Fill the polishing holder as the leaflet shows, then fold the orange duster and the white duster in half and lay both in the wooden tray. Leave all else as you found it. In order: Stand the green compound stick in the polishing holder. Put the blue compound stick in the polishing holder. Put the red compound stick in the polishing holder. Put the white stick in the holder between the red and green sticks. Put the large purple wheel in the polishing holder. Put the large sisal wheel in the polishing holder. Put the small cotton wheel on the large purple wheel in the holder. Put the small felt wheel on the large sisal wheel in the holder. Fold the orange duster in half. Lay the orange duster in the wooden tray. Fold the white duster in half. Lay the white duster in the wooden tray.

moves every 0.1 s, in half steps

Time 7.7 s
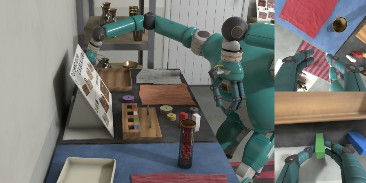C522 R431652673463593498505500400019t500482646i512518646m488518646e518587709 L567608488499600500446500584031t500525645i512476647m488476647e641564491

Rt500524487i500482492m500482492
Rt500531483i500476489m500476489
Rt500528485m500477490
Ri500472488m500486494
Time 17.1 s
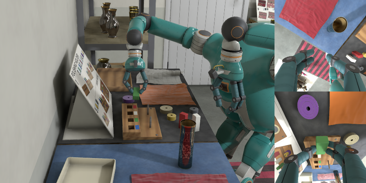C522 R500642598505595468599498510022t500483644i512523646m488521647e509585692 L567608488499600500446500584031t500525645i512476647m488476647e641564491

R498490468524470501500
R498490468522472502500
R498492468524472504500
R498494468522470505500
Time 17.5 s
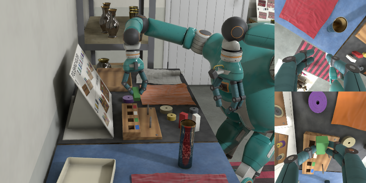C522 R499640591509599487595496532022t500483644i512523646m488521647e504584675 L567608488499600500446500584031t500525645i512476647m488476647e641564491

R498496468523470507500
R499496470522472508500e498486424
R500496469522472508500
R500496469522470511500
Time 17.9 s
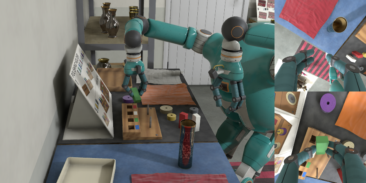C522 R499639585504600505586494551022t500483644i512523646m488521647e503582658 L567608488499600500446500584031t500525645i512476647m488476647e641564491

R500498469520470512500
R499498470520472512500
R500498469518472513500
R500498469520472515500
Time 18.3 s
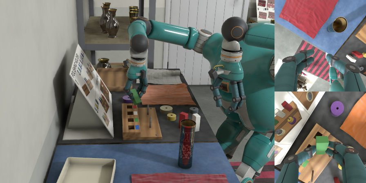C522 R499639579492598519573493568022t500483644i512523646m488521647e505581643 L567608488499600500446500584031t500525645i512476647m488476647e641564491

R502496470518472516500
R502496470515472516500
R500498472515470516500
R500498472515470519500
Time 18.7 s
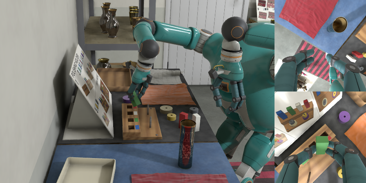C522 R498638572475593528558491581022t500483644i512523646m488521647e509580632 L567608488499600500446500584031t500525645i512476647m488476647e641564491

R502498470514472520500e521490460
R503500472514472520500e523488461
R503500472511472520500e521490465
R501500473509472521500e522484470
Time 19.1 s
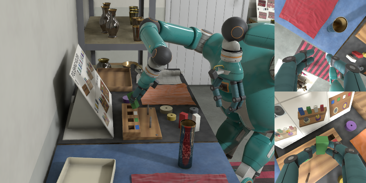C522 R498638566456585529541491591022t500483644i512523646m488521647e514578623 L567608488499600500446500584031t500525645i512476647m488476647e641564491

R500498472509472521500e526476471
R501500473508472522500t500529485i500476491m500473489e522480477
R503502472506472523500t500523489i500481494m500478492e518490478
R501502473505472522500t500522490m500479492e515494480
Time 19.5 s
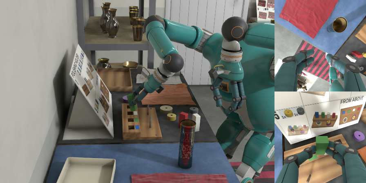C522 R498638560437574522522491597022t500483645i512523646m488521647e519574618 L567607488499600500446500584031t500525645i512476647m488476647e641564491

R501504473505472522500
R500506474503472523500
R501506473500472523500
R501510476499474521500
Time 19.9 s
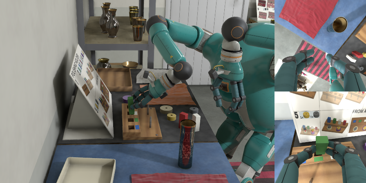C522 R498639554422562508503491600022t500483645i512523646m488521647e521574615 L567608488499600500446500584031t500525645i512476647m488476647e641564491

R501514479499478518500
R500518484500484513500
R499512493499492506500
hold
